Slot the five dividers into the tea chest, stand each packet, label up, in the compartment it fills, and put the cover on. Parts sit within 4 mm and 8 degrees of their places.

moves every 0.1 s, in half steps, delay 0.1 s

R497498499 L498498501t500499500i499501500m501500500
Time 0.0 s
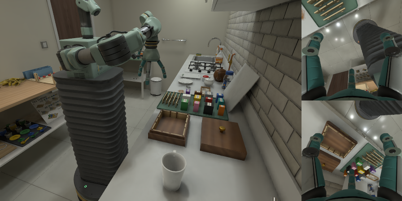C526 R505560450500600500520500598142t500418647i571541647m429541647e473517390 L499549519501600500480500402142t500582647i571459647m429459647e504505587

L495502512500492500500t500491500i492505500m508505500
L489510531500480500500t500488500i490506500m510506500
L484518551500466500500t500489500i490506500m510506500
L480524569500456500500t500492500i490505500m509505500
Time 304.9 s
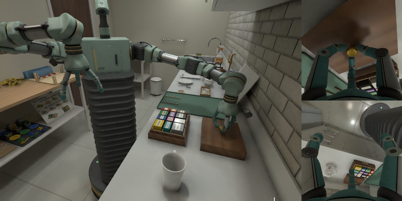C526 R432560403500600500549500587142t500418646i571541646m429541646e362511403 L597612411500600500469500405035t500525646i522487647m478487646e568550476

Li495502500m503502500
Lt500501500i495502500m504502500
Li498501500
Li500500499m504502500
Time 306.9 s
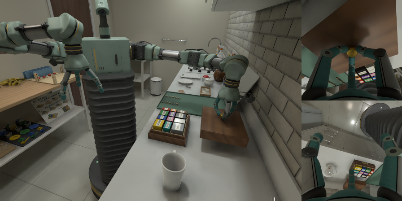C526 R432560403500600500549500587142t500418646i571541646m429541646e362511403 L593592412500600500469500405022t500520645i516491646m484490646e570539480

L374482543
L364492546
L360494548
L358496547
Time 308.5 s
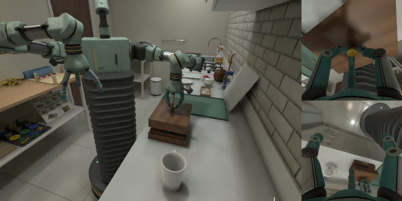C526 R432560403500600500549500587142t500418646i571541646m429541646e362510403 L535594431500600499469499405022t500520645i516491646m484490646e573548489

L496510502
hold
hold
hold
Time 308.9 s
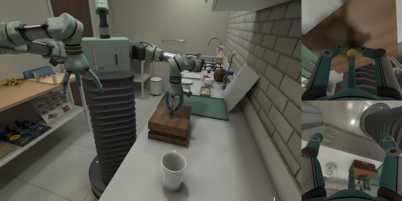C526 R432560403500600500549500587142t500418646i571541646m429541646e362510403 L535597431500600499469499405022t500520645i515491646m484490646e573550490

hold
L499496503502500499500
L499498503t500477488i468517477m530516479
L499500503503498496500
L496504502
L496508502
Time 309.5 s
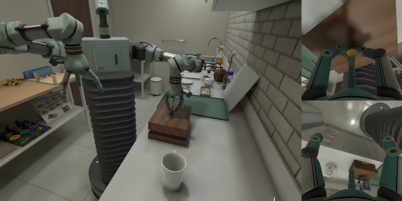C526 R432560403500600500549500587142t500418646i571541646m429541646e362510403 L535598431500600500469500405022t500520645i515491646m484490646e573550489

L496510502
L497512504500500500500
L497512504e496518497
L499512503
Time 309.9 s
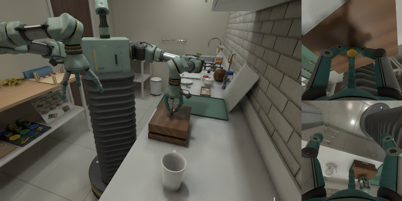C526 R432560403500600500549500587142t500418646i571541646m429541646e362510403 L535600431501600501470501405022t500520645i515491646m484490646e573551489

L498512501
L498510501
L496510502
hold
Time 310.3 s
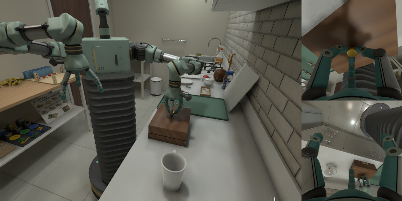C526 R432560403500600500549500587142t500418646i571541646m429541646e362511403 L535602431501600501470501405022t500520645i515491646m484490646e573553489

L496496502
hold
hold
hold
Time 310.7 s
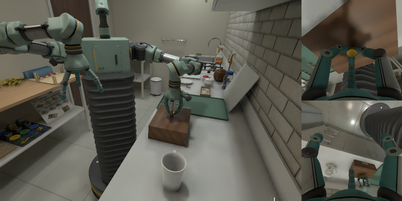C526 R432560403500600500549500587142t500418646i571541646m429541646e362511403 L535603431501600501470501405022t500520645i515490646m484490646e573553489

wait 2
Lt499480489i470515479m527515481
Lt500490496i485507493m513507494
Lt500501500i500500501m500500501
Lt500502500i501499500m499499500
Lt500503500i502499500m498499500
Lt500503500i503498499m497498499
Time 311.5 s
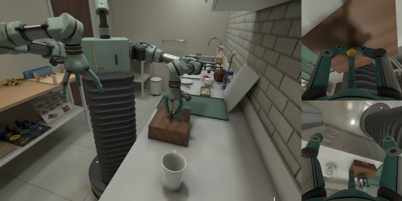C526 R432560403500600500549500587142t500418646i571541646m429541646e362511403 L535602431501600501470501405026t500522646i517489647m482489647e573553489

Lt500506500i507496499m494497499
Li508496499m494497500
Lt500504501i506497500
Li503499501
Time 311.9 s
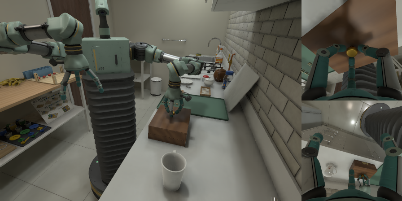C526 R432560403500600500549500587142t500418646i571541646m429541646e362511403 L535603431501600501470501405037t500527646i523486646m478487646e573553489

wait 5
L499498503
L501498502
hold
hold
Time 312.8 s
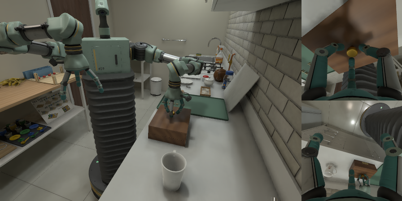C526 R432560403500600500549500587142t500418646i571541646m429541646e362511403 L535603431501600501470501405042t500529647i526485647m476486646e573553489

hold
L496480502t500502500i501499500m498499501
L496462502t500510500i508495500m491495501
L495434503t500514500i512493500m487493500
L491414505m489494500
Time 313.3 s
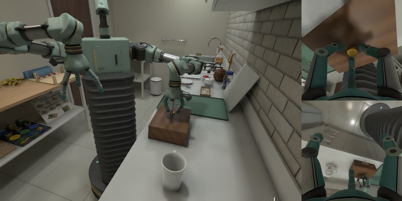C526 R432560403500600500549500587142t500418646i571541646m429541646e362511403 L535601431501600501470501405046t500531647i527484647m474485647e573552489

L483396507
L473386509
L464388512
L460396514
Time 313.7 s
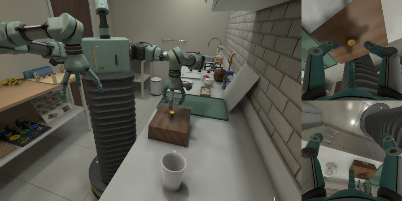C526 R432560403500600500549500587142t500418646i571541646m429541646e362511403 L534587432501600500470501405069t500543647i537478647m463479647e573545487

Re502502499 L460414514e491442473
L466428513
L474446511
L480460508
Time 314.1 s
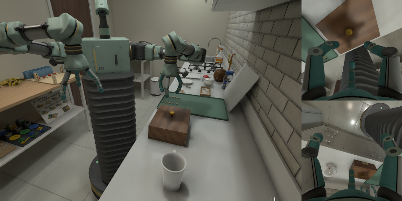C526 R432560403500600500549500587142t500418646i571541646m429541646e362511403 L528573434501600500470501405070t500543647i537478647m463479647e572535483

L488474506
hold
hold
hold
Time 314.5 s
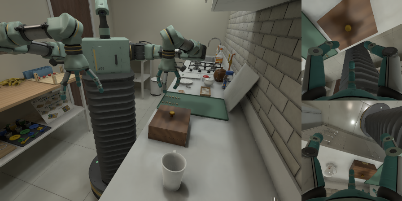C526 R432560403500600500549500587142t500418646i571541646m429541646e362511403 L526568435501600501470501405070t500543647i537478647m463479647e571532482

hold
hold
hold
hold
